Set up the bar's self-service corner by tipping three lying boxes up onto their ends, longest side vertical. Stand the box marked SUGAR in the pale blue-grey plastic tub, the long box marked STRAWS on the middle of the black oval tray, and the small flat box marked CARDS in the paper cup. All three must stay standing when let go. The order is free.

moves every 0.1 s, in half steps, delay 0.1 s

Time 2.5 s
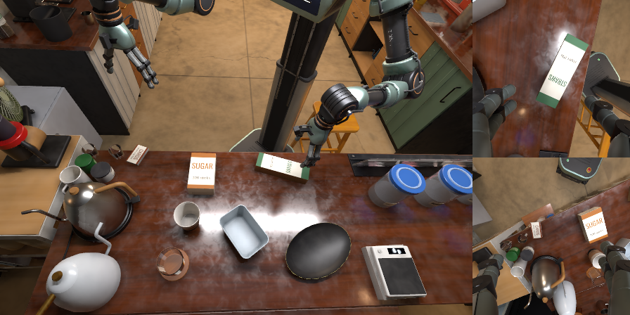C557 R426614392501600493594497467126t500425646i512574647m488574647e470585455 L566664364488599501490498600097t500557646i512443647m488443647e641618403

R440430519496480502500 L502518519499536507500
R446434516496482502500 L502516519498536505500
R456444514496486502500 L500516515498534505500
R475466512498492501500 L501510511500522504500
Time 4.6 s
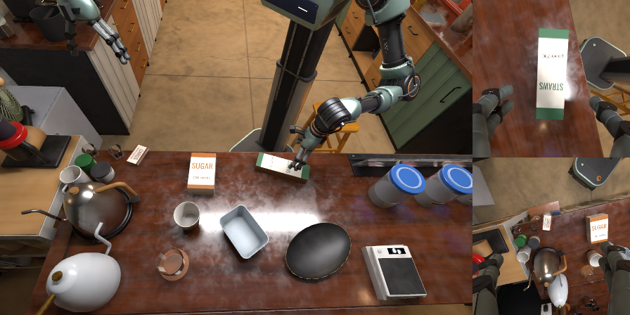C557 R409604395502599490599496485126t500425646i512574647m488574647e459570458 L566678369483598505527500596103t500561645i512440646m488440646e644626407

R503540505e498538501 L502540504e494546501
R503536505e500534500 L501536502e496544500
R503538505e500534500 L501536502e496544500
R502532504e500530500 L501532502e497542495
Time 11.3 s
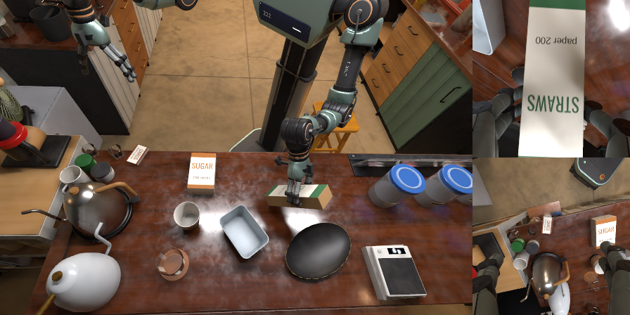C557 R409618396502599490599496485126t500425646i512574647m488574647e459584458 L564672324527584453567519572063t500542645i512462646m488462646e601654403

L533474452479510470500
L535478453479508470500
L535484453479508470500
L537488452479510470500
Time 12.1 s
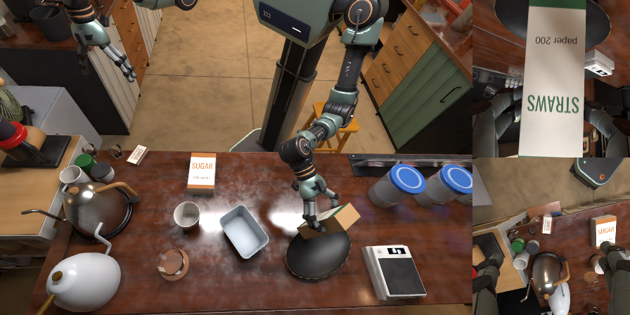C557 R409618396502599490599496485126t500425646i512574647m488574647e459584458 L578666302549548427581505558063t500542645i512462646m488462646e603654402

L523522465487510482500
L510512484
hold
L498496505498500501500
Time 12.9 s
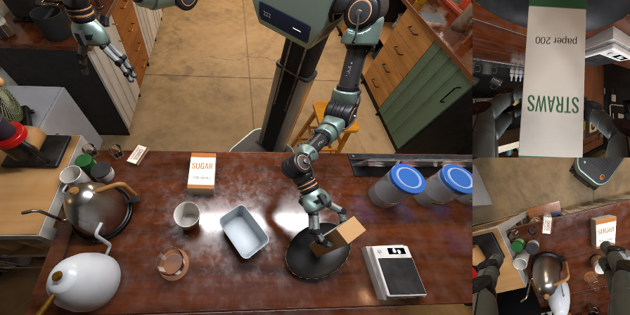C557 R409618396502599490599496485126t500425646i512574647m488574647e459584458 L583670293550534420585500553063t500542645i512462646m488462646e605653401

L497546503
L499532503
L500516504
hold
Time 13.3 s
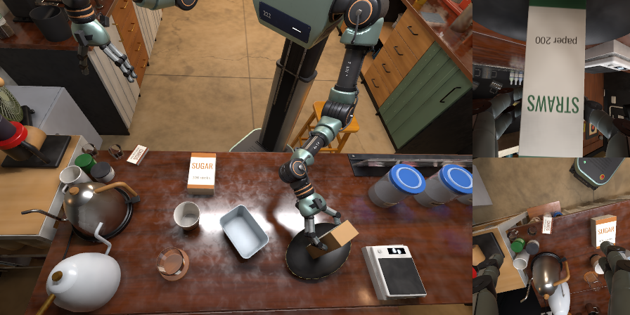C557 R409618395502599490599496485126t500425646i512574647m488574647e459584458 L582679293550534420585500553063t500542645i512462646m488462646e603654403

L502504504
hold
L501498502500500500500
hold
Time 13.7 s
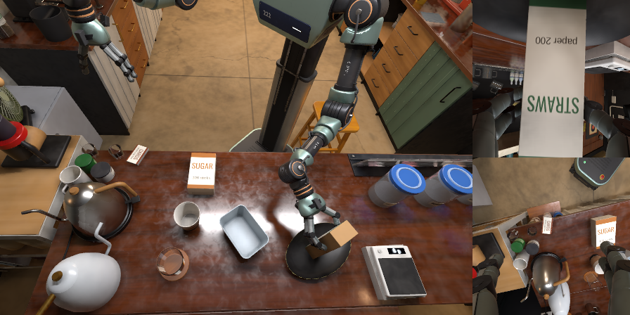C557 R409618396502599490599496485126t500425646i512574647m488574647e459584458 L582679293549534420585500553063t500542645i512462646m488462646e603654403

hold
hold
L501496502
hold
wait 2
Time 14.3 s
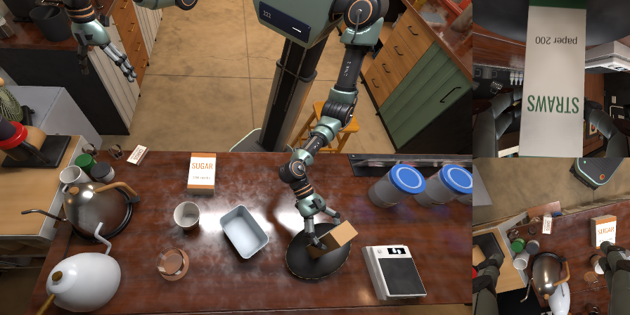C557 R409618396502599490599496485126t500425646i512574647m488574647e459584458 L582679293550534420585500553063t500542645i512462646m488462646e603654403

Lt500473495i500522496m500522496
L502500504t500487499i500511499m500511499
L502504504t500501500i500500501m500500501
Lt500501500i500498500m500498500
L502504504t500502500i500498500m500498500
Lt500503500i500497500m500497500
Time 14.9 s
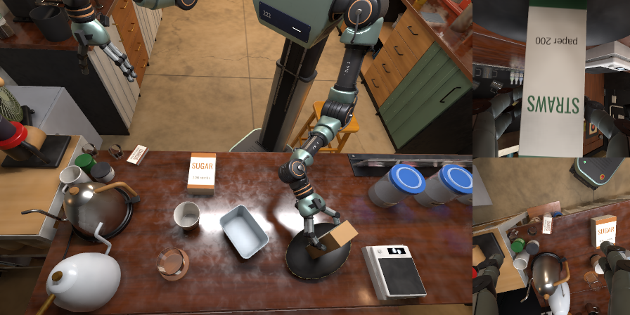C557 R409618396502599490599496485126t500425646i512574647m488574647e459584458 L582680293549533420585500553067t500544645i512460647m488460647e603654403

Lt500508500i500491500m500491500
Lt500509500i500489500m500490500
Lt500505500i500492499
hold
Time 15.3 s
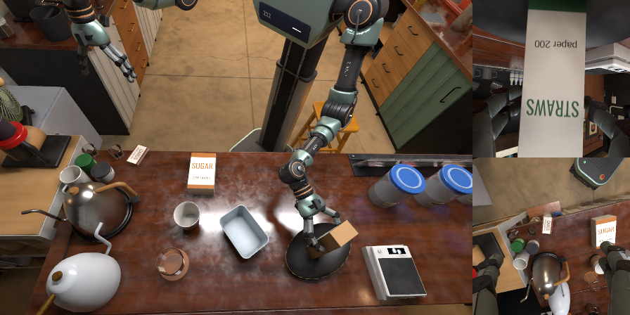C557 R409618396502599490599496485126t500425646i512574647m488574647e459584458 L582680293549534420585500553082t500551645i512452647m488452647e603654403

Li500499500
L501498502
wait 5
L502496504
hold
hold
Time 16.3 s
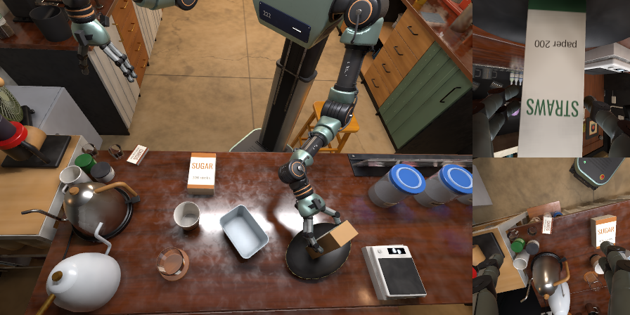C557 R409618396502599490599496485126t500425646i512574647m488574647e459584458 L582680293549534420585500553087t500552645i512449647m488449647e603654403

L499494507t500501500i500499500m500499500
L486484526t500509500i500491500m500491500
L472470548t500516501i500483500m500482500
L458458566503500503500t500519500i500484500m500483500
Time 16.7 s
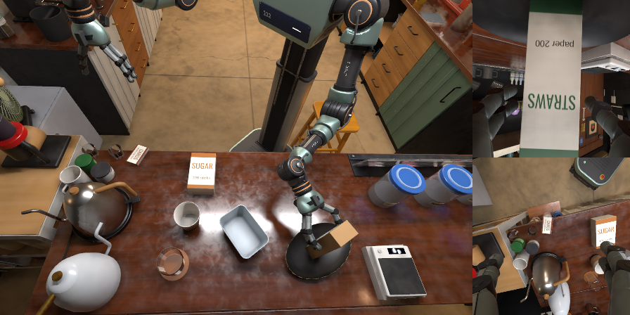C557 R409618395502599490599496485126t500425646i512574647m488574647e459584458 L580679297549534420585500553097t500557646i512444647m488444647e603655405

L448456574508502503500i500488499m500488499
L431474569520506506500t500507499
L415496559530510508500t500502500
L405512548534512511500i500499500
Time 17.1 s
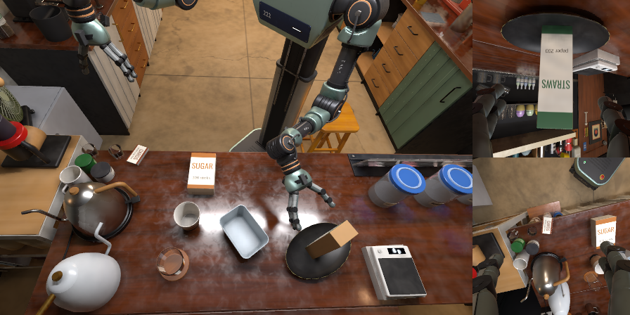C557 R409618396502599490599496485126t500425646i512574647m488574647e459584458 L568672311545544423587498550126t500574645i512429646m488429647e597658413

L400520546536512512500t500499500
L400520546536512512500
L401516548535512510500
L402514550538512511500
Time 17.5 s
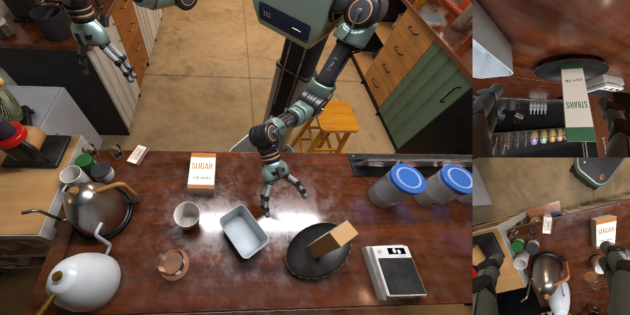C557 R409618396502599490599496485126t500425646i512574647m488574647e459584458 L547677321535566433591493541126t500573645i512428646m488429646e582657417

L408512549538510511500
L409510551536510512500
L407508552536512512500
L410506553538512511500
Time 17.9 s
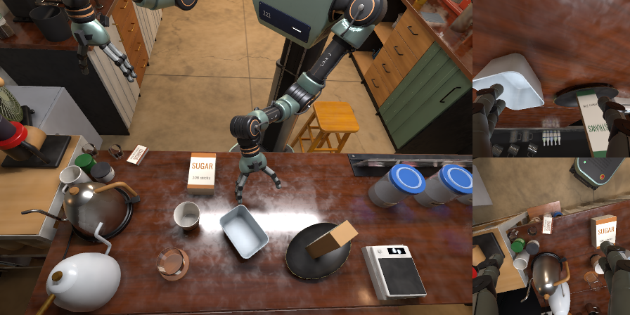C557 R409618396502599490599496485126t500425646i512574647m488574647e459584458 L526680332525584451595490531126t500573645i512428646m488429646e567652416

L409506555538512511500
L408508558538512511500
L408510558535512510500
L409512562534512511500
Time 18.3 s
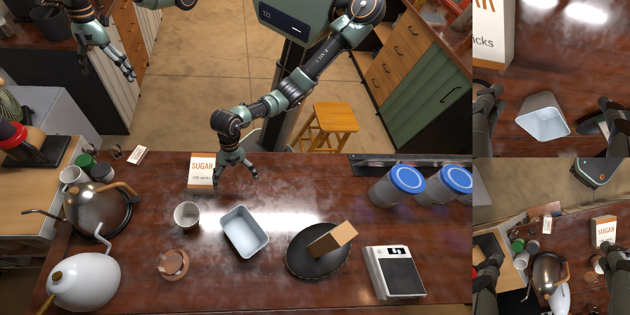C557 R409618396502599490599496485126t500425646i512574647m488574647e459584458 L506683344515595474598490519126t500573645i512428646m488429646e556644413

L412516563535512513500
L417516563533514514500
L421516563528514513500
L432516558524514513500
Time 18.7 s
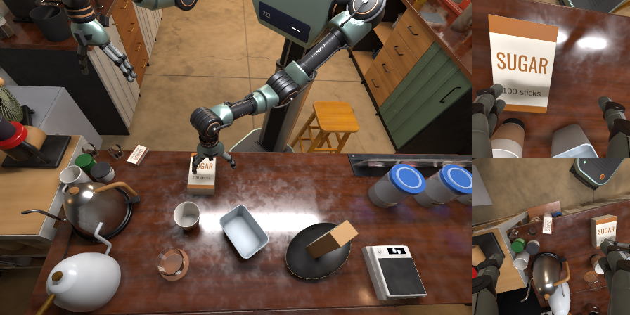C557 R409618396502599490599496485126t500425646i512574647m488574647e459584458 L487687358506600496600494508126t500573645i512428646m488429646e547636409

L444512550521512512500
L468504530515506509500
L490500511
hold
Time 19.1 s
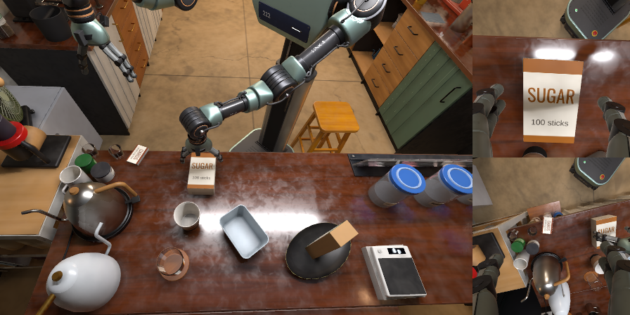C557 R409618396502599490599496485126t500425646i512574647m488574647e459584458 L476689367501600509600499501126t500573645i512428646m488429646e542629407

hold
hold
hold
L504498500
hold
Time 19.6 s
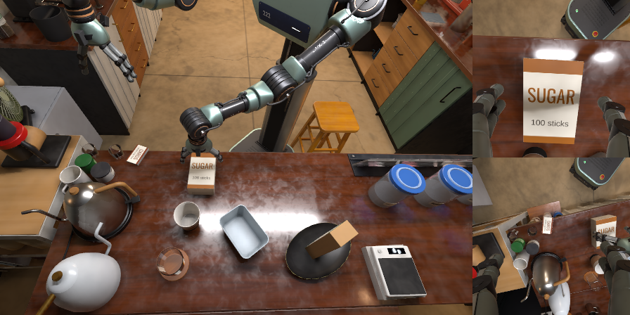C557 R409618396502599490599496485126t500425646i512574647m488574647e459584458 L477689367500600509600500501126t500573645i512428646m488429646e542629407

hold
hold
L505522502498502501500t500495500i500505500m500505500
L506548504
L507558506t500495500i500505500m500505500
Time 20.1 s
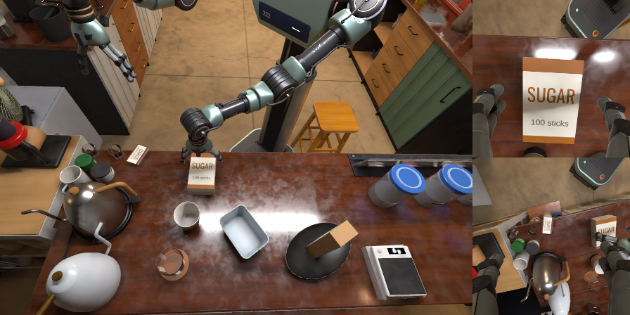C557 R409618396502599490599496485126t500425646i512574647m488574647e459584458 L477691366500600509600500501125t500572645i512429647m488430647e543630407

L503554503t500496501i500503501m500503501
L503546501t500486503i500511502m500511502
L504536500t500498501i500503501m500503501
L505520502t500491502i500509501m500509501
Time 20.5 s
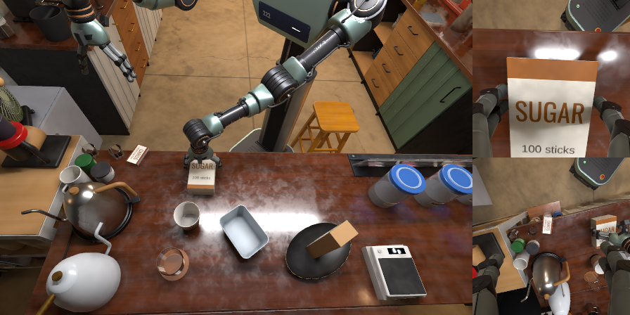C557 R409618396502599490599496485126t500425646i512574647m488574647e459584458 L477703367500600509600500500110t500564647i512436648m488437648e542628405

Lt500507498i500495499m500494499
hold
hold
Li500497499
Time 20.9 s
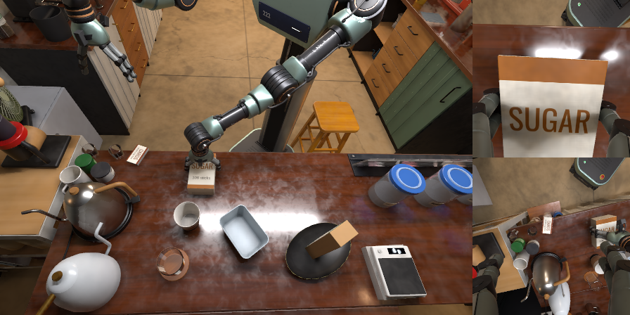C557 R409618396502599490599496485126t500425646i512574647m488574647e459584458 L477706367500600509600500500110t500564647i512437648m488437648e542627404

Lm500499499
hold
L504496505
hold
hold
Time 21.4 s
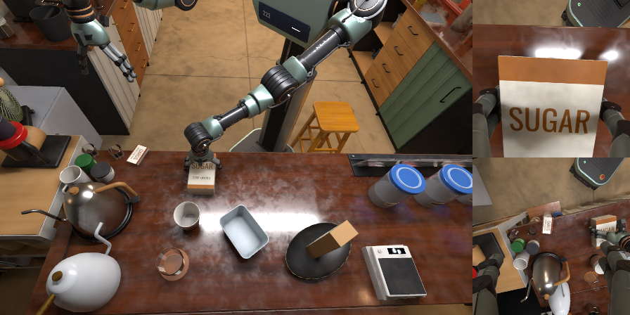C557 R409618396502599490599496485126t500425646i512574647m488574647e459584458 L477706367500600509600500500115t500567646i512435647m488434647e542628405

hold
Lt500491500i500508500m500509500
Lt500487500i500512500m500512500
Li500511500m500512500
Lt500493500i500504500m500505500
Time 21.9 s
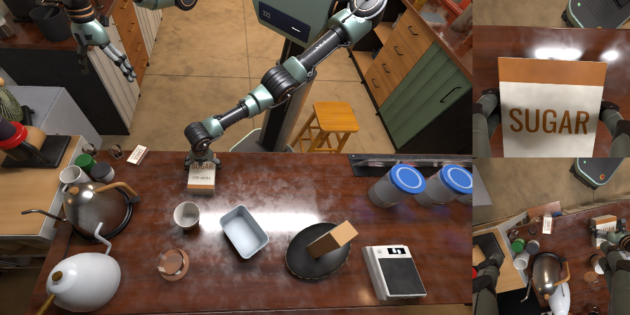C557 R409618396502599490599496485126t500425646i512574647m488574647e459584458 L477706367500600509600500500101t500560646i512441647m488441646e542628405

Lt500500502i500504501m500505501
Lt500485502i500515501m500516501
Lt500470500i500526500m500526500
Lt500464498i500528499m500529499
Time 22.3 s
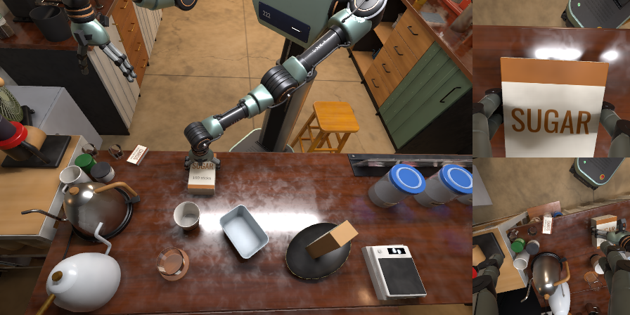C557 R409618396502599490599496485126t500425646i512574647m488574647e459584458 L477706367500600509600500500096t500558647i512445647m488445647e542628405

Lt500463496i500531497m500531497
Lt500463495m500531497
hold
hold
Lt500466497i500528498m500529498
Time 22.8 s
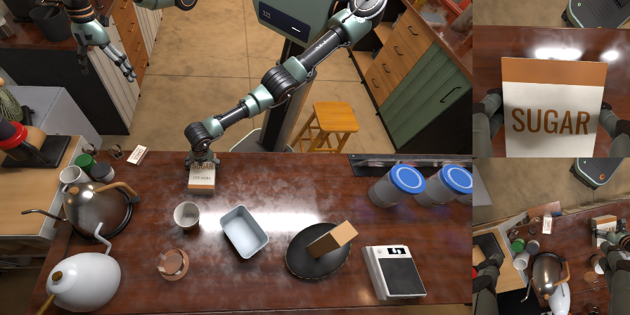C557 R409618396502599490599496485126t500425646i512574647m488574647e459584458 L477706367500600509600500500091t500555646i512447647m488447647e542628405

L504490500504494505500t500471498i500525498m500526498
L506478499511486515500t500474499i500523499m500524499
L511468495516478521500t500476499i500521499m500522499
L515464493518476525500t500477500i500520500m500521500
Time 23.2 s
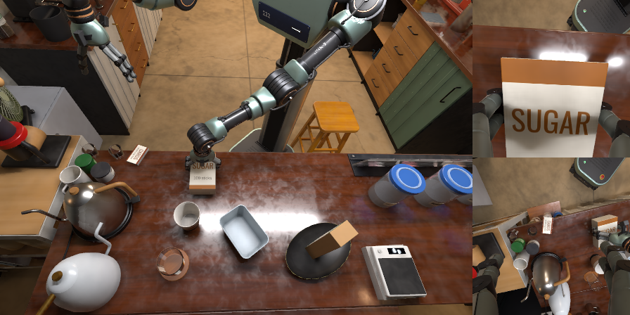C557 R409618396502599490599496485126t500425646i512574647m488574647e459584458 L477703367492599514599507507092t500556646i512447647m488447647e545631405

L516464488516476526500t500478500i500519499m500520499
L518462483517476527500
L520462477515474528500
L523464474514474526500i500519500
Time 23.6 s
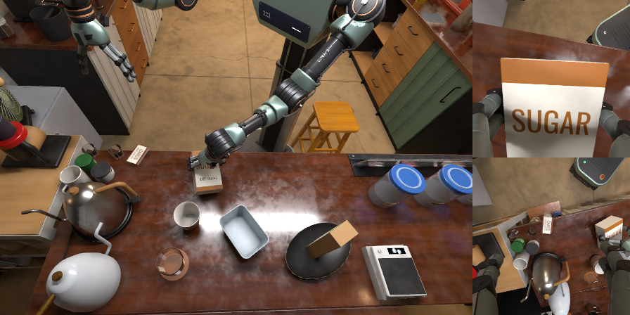C557 R409618396502599490599496485126t500425646i512574647m488574647e459584458 L480696364471593522594523527092t500556646i512447647m488447647e555640405

L525464473514474526500t500478500m500519500
L526462470513474527500
L528462470513476527500
L527462468513476527500
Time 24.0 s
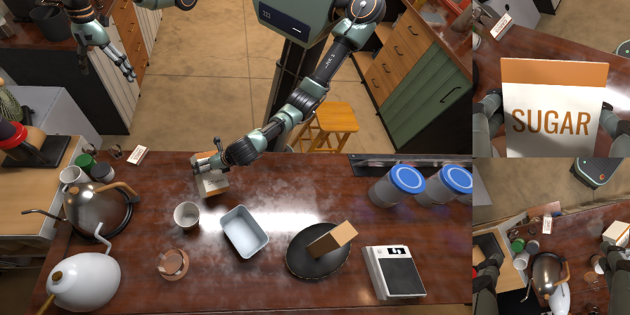C557 R409618396502599490599496485126t500425646i512574647m488574647e459584458 L484689357449583523581536547092t500556646i512447647m488447647e567646402

L526462466513474527500
L526460466514474526500
L528460465515474528500
L526460466514476526500
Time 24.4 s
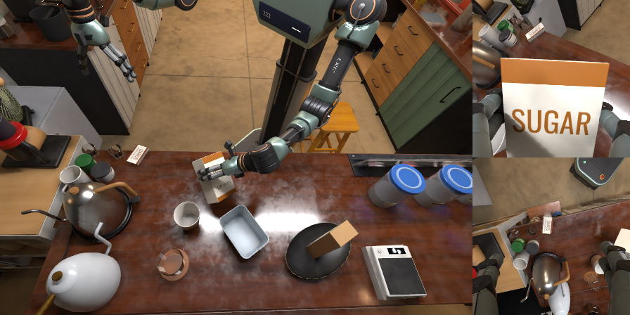C557 R409618396502599490599496485126t500425646i512574647m488574647e459584458 L489680350430569520563544564092t500556646i512447647m488447647e580650399

L528462465514476526500
L526462466514476526500
L526464466515476528500
L526464466515476528500
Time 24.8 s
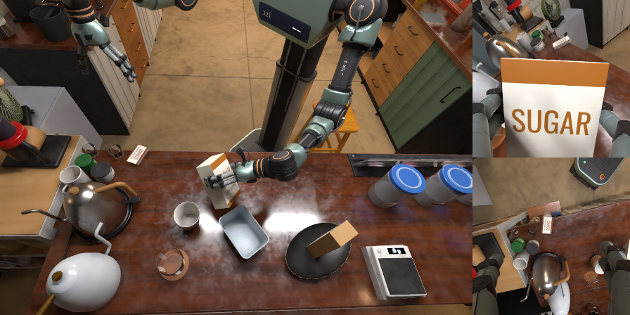C557 R409618396502599490599496485126t500425646i512574647m488574647e459584458 L494672342416552513541546579092t500556646i512447647m488447647e592650396

L526468466514474526500
L526468466513476527500
L527472468513476527500
L529476467514474526500
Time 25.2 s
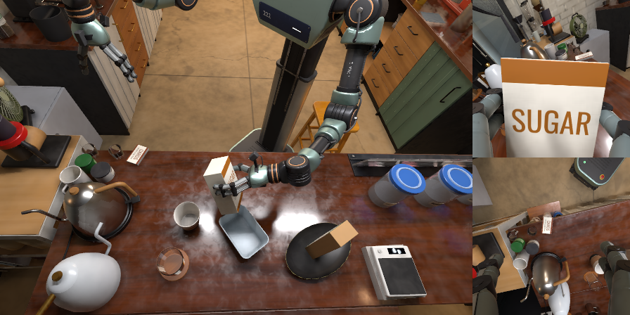C557 R409618396502599490599496485126t500425646i512574647m488574647e459584458 L499666333406533502517543589092t500556646i512447647m488447647e603650395

L530478464514474526500
L530482464514474526500
L532488463514474526500
L532492463514472526500
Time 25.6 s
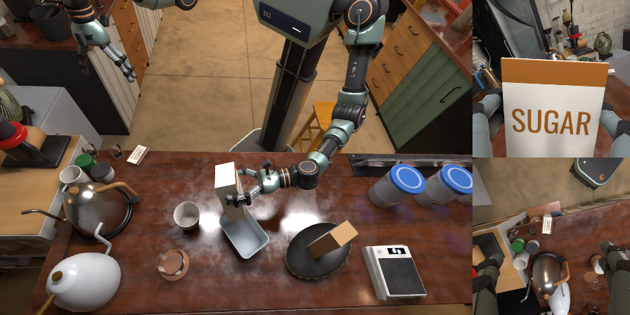C557 R409618396502599490599496485126t500425646i512574647m488574647e459584458 L505662325402516486492534594092t500556646i512447647m488447647e610650397

L533498461514472525500
L533502461514472525500
L532506459514470525500
L529508458515470522500
